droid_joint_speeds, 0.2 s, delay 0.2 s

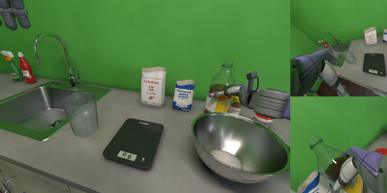R joints 118 102 -97 109 17 -38 155, 521 -569 1055, 91 15 -39, 16 -99 0, 95, tips 15 -14 122, 21 97 126, 4 96 125, -12 97 121. L joints 162 22 -74 93 97 -108 73, 420 17 1314, 0 0 -100, -100 0 0, 96, tips 15 12 123, 21 -106 124, 4 -106 125, -13 -107 122. Torso joints 398. Camera 179 -41 1308, 79 -40 -45, -45 -89 0

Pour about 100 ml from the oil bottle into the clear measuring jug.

[0.00, 0.00, 0.00, 0.00, 0.00, 0.00, 0.00, 0.09, 0.000, 0.000, 0.000, 0.000, -0.012, 0.000, 0.000, -0.016, 0.000, 0.000, -0.019, 0.000, 0.00, 0.00, 0.00, 0.00, 0.00, 0.00, 0.00, 0.00, 0.000, 0.000, 0.000, 0.000, 0.000, 0.000, 0.000, 0.000, 0.000, 0.000, 0.000, 0.000, 0.000]
